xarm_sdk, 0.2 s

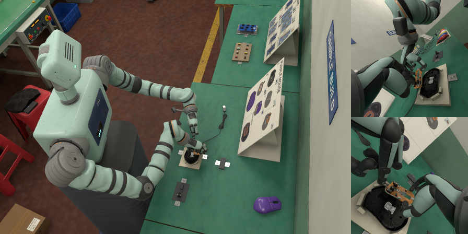R 428 64 47, 0 0 -100, 98 -21 0, 19, tips 14 17 91, 14 60 92, 5 38 53. L 413 138 74, 7 -55 -83, -31 78 -54, 0, tips 18 -38 67, 14 -40 105, 5 -36 62. Base. Camera 529 -684 1238, -14 62 -77, 99 7 -13
right.set_servo_cartesian([428.3, 63.6, 47.1, -179.9, -0.1, 77.7])
right.set_gripper_position(200)
right.move_thumb(13.8, 17.2, 90.9)
right.move_index(13.8, 59.6, 92.2)
right.move_middle(5.3, 37.8, 53.1)
left.set_servo_cartesian([412.9, 138.2, 73.7, -146.8, -6.8, -162.4])
left.set_gripper_position(0)
left.move_thumb(18.1, -37.5, 67.5)
left.move_index(14.4, -40.4, 104.7)
left.move_middle(5.0, -36.3, 62.3)
base.move(0.0, 0.0, 0.0)

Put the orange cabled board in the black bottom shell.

right.set_servo_cartesian([406.1, 74.6, 39.6, -179.7, 0.0, 77.6])
right.set_gripper_position(43)
right.move_thumb(13.6, 21.5, 88.9)
right.move_index(14.4, 53.1, 89.5)
right.move_middle(5.3, 37.9, 53.1)
left.set_servo_cartesian([410.3, 138.2, 72.2, -146.7, -6.8, -162.2])
left.move_thumb(18.9, -36.8, 67.3)
left.move_index(13.9, -41.0, 105.0)
left.move_middle(4.9, -35.9, 62.7)
